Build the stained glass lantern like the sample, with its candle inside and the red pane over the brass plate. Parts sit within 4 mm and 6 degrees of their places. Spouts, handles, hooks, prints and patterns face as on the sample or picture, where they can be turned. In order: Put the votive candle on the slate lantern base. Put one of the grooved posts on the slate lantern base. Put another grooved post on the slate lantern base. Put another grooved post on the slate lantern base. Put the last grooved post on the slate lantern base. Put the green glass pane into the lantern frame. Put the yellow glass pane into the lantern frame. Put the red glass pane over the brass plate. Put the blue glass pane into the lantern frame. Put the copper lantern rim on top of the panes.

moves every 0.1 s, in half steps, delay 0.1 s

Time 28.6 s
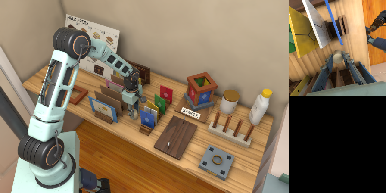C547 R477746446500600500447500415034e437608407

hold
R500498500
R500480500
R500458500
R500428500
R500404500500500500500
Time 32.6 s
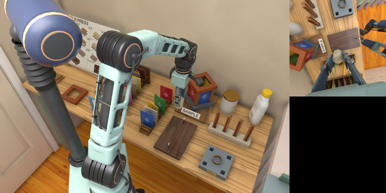C547 R532702428500600500450500413034e480590370

R566518419500464500500
R570514414500460500500
R573512410500458500500
R574514412500458500500
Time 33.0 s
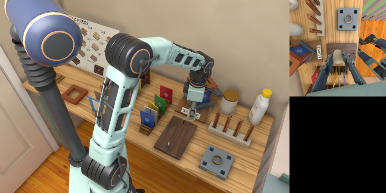C547 R545705413500600500473500404034e487590365

R573520410497458499500
R572528413497458499500
R568538419500458500500
R563550425500460500500
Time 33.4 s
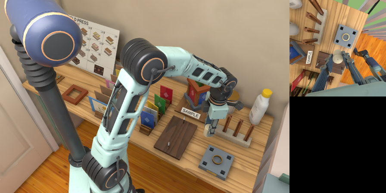C547 R562710391500600500508500400034e496592361

R548562441499462498500
R535570457499466498500
R519568476499472498500
R509558490499478498500
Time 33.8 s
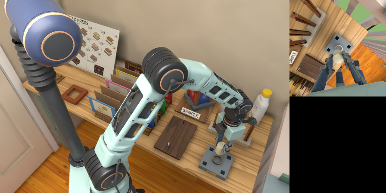C547 R573723378499600500535500407034e509598358

R501542497
R500526500
R498510501
hold
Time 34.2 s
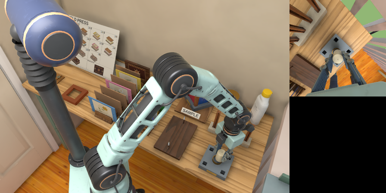C547 R575733376500600499544499410034e514602359

R500500500
hold
hold
hold
R498508505501498502500
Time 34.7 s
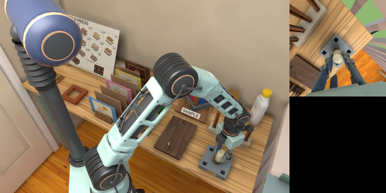C547 R574733376500600500544499410034e514602359

R495516508
R496518506
R497516503
R498514501
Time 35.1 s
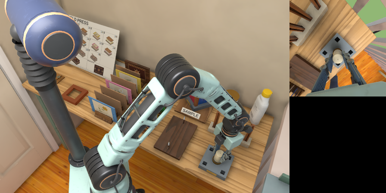C547 R574736378499600500545500411034e516603360

R500514500
R500514500
R500512500
R500510500
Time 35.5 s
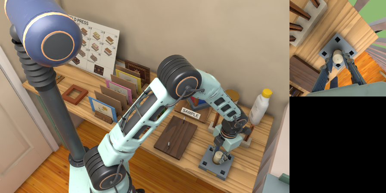C547 R574739378500600500545500411034e517605361

hold
hold
R500504500
R500500500501500502518
R500498500
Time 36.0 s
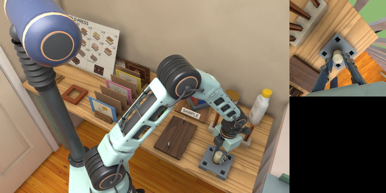C547 R574739378500600500545500411034e517605361

hold
hold
hold
hold
R500480500
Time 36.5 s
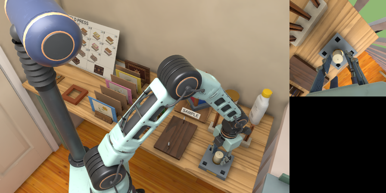C547 R574739378499600500545501411052e517604361

R502458499500502500489
R505430502500514500500
R509414507500526500500e458470501
R526404518500536500500
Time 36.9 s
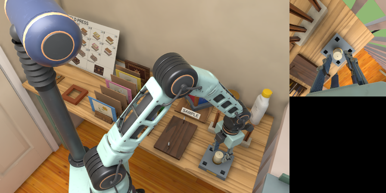C547 R574733378499600500543501410050e513601359

R544408531500544500500
R566418544498550501500
R578432554498552501500
R589452560500552500500
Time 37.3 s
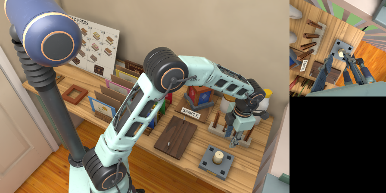C547 R583710384500600501511501401041e509599362

R597470564499550498500
R597492564499548498500
R590512562501546497500
R569532547502540499500
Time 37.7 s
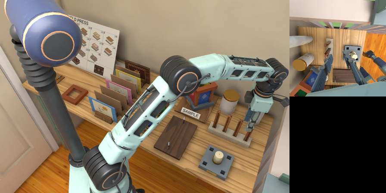C547 R603702397500600500474500404041e521614371

R548544531502532499500
R527546515501520497500
R510538505501512497500
R503520501
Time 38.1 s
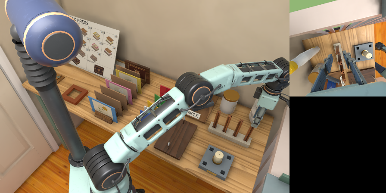C547 R613709404499600500453500412041e532631374

hold
hold
hold
hold
R498518501
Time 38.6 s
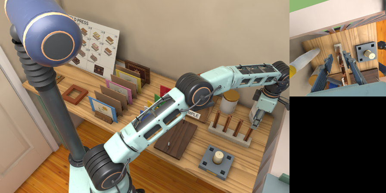C547 R614712404500600501449501414041e532631375

R496536500498502501500
R496546500
R497544499500500500460
R500530500500500500460
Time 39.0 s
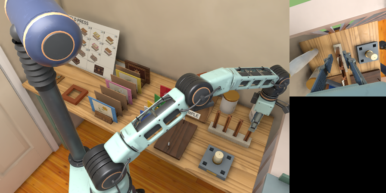C547 R613717404500600500449500414041e532633376

R500514500500500500460
hold
R500500500
hold
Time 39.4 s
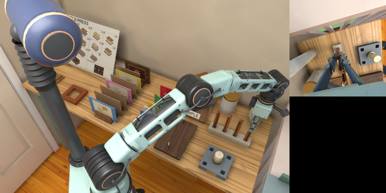C547 R613723404500600500449500414016e532634376

hold
R500484500
R499468498
R496460495
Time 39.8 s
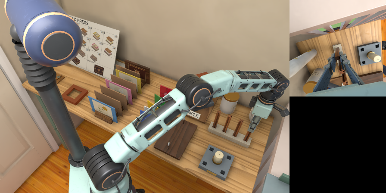C547 R613722405500600500449500414016e532634376

R489466489
R471474475
R453476456500502500500
R434480439
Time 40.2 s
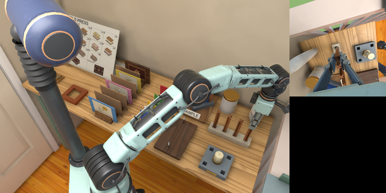C547 R610715402500600500449500414016e529626375

R422484429
R424492430499502503500
R434500438
R451510456
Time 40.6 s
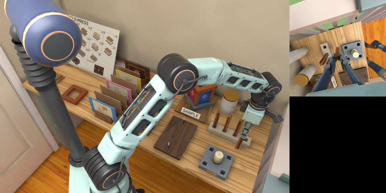C547 R595711388501600501448501415016e516607368

R469516473
R487520488
R496520495
R500512500
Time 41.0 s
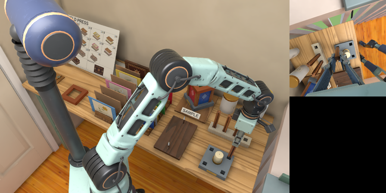C547 R588714381500600500447500415016e512603366

hold
hold
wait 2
R500502500
R500506500
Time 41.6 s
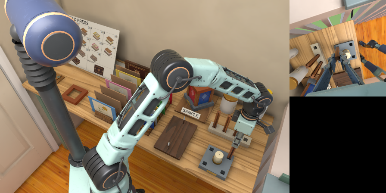C547 R588716381500600500447500415016e512603366

R498512501
R498516501
R500518500
R501520502e504508511
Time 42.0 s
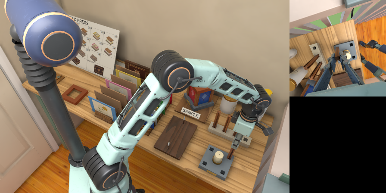C547 R588718381500600500447500415016e513604366

R500522500
R500522500
R500518500
hold
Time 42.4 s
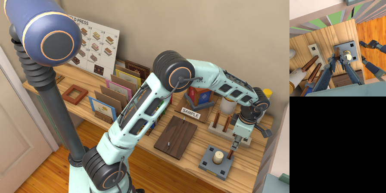C547 R588722381500600500447500415016e514605368

hold
hold
R498512501
R496520501
hold
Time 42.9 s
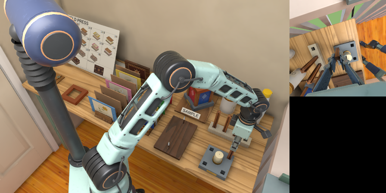C547 R588723381500600500447500415016e514606368

hold
R499506503
R499502503
R499500503
hold
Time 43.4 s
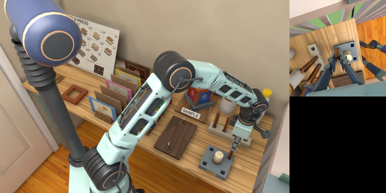C547 R588723381500600500447500415016e514606368

hold
R499500503500500500517
hold
hold
R501500497
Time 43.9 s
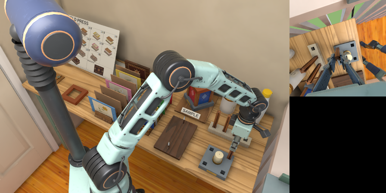C547 R587723382500600499447500415024e514606369

hold
hold
hold
hold
R500480500
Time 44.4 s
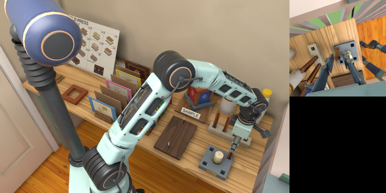C547 R587723381500600500447500415033e514606368

R500460500
R501452504
R507458512500500500508
R519464540
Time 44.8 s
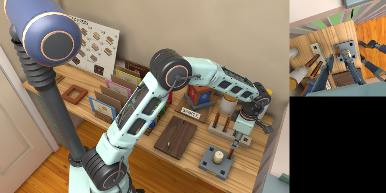C547 R587716381500600500447500415033e512603367

R531474565
R545484590500498500500
R551490600
R546498594
